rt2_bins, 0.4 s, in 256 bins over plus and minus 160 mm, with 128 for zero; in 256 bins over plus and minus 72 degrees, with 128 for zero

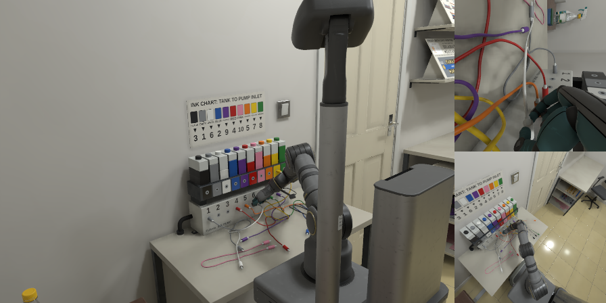R 587 -186 65, 66 0 -76, 1 100 0, 3, tips 15 28 90, 15 48 92, 6 38 52. Base. Camera -467 707 696, 79 -56 -26, -59 -81 -5

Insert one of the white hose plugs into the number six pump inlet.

0 130 127 128 128 128 128 255 128 134 124 129 123 123 128 128 128 128 128 128
